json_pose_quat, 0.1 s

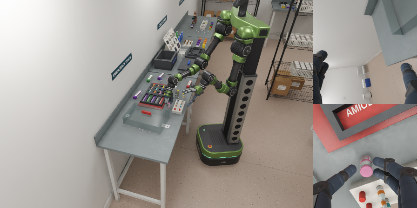R 633 137 50, 0 -1 -100, -65 -76 1, 29, tips 0 -24 145, 12 22 147, -12 22 147. L 528 432 317, 86 40 -33, -31 -11 -94, 126, tips 0 75 145, 12 -74 147, -12 -74 147. Base. Camera 853 1838 1364, -5 -79 -61, -100 7 -2
{"right": {"position": [0.633, 0.137, 0.050], "rotation": [0.003, 0.939, -0.345, -0.001], "gripper": 0.029, "thumb": [0.000, -0.024, 0.145], "index": [0.012, 0.022, 0.147], "middle": [-0.012, 0.022, 0.147]}, "left": {"position": [0.528, 0.432, 0.317], "rotation": [0.493, -0.680, 0.448, -0.306], "gripper": 0.126, "thumb": [0.000, 0.075, 0.145], "index": [0.012, -0.074, 0.147], "middle": [-0.012, -0.074, 0.147]}, "base": [0.000, 0.000, 0.000]}

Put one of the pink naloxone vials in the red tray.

{"right": {"position": [0.633, 0.136, 0.037], "rotation": [0.002, 0.939, -0.345, 0.000], "index": [0.012, 0.023, 0.147], "middle": [-0.012, 0.023, 0.147]}}
